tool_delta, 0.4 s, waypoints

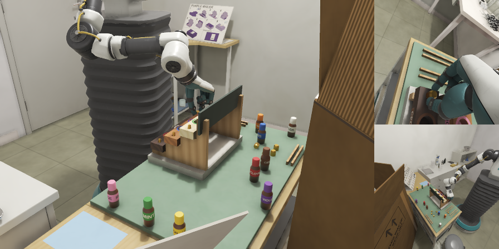R 34 418 975, 0 100 0, 76 0 65, 4, tips 15 34 125, 16 61 125, 6 44 71, -10 41 63, -21 39 57. Base. Camera 513, 0 43 90, 100 0 0

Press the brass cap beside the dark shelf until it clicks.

R500501498500500500496t500505499i500497499m500500496r500501497l500501498 B500500500
